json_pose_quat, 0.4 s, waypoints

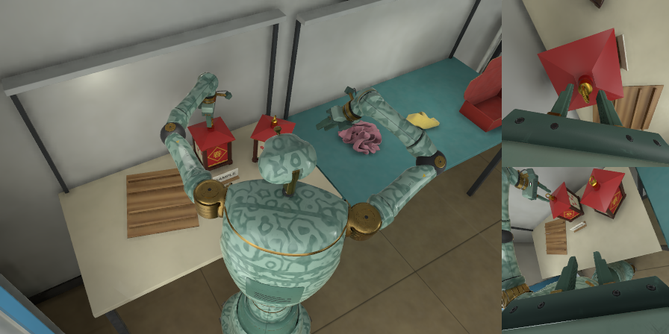R 400 -98 471, 17 58 -80, 48 -76 -45, 30. L 575 373 257, -1 0 -100, -99 -11 1, 42. Base. Camera -649 29 1445, 64 8 -77, 16 -99 3
{"right": {"position": [0.400, -0.098, 0.471], "rotation": [0.277, -0.924, -0.214, -0.154], "gripper": 0.030}, "left": {"position": [0.575, 0.373, 0.257], "rotation": [0.001, 0.744, -0.668, -0.003], "gripper": 0.042}, "base": [0.000, 0.000, 0.000]}

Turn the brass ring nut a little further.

{"right": {"rotation": [0.276, -0.924, -0.214, -0.154]}, "left": {"position": [0.575, 0.373, 0.258], "rotation": [-0.002, 0.972, -0.236, -0.004]}}
